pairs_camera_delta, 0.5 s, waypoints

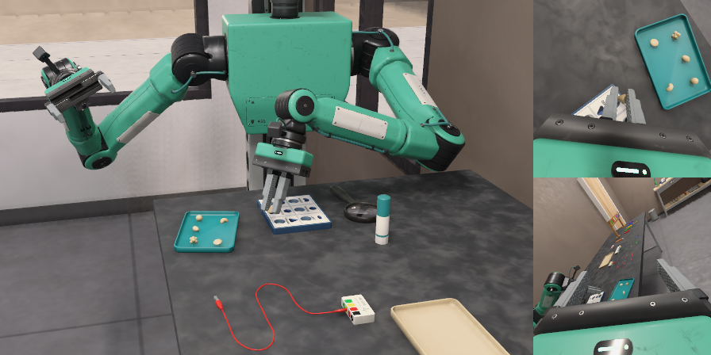R -378 -158 1344, 49 37 -79, -80 54 -24, 110. L 10 58 1300, -24 97 -4, -84 -19 50, 14. Camera 571, -1 -93 -36

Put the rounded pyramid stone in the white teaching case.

R: position x=-1 y=+1 z=+0 | L: position x=+16 y=+11 z=+8 rotation rx=+0.1 ry=-0.7 rz=-0.4 grip=-3
